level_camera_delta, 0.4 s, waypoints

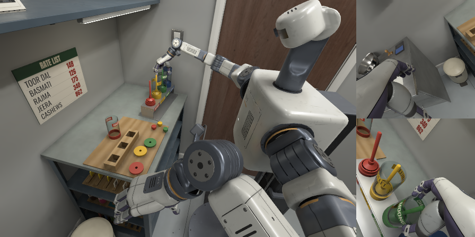R -76 511 1175, 1 100 0, -98 1 -21, 64, tips 15 5 124, 24 83 126, 6 85 126, -10 40 66, -22 39 59. L -35 404 192, 0 100 0, 100 0 -8, 96, tips 15 12 123, 21 -106 124, 4 -106 125, -13 -107 122, -28 -104 102. Base. Camera 1589, 4 61 79, 100 -7 0

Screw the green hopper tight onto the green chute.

R500500499500583500481t501520499i498492499m500489498r500500497l501500497 L501500500500500500500 B500500500
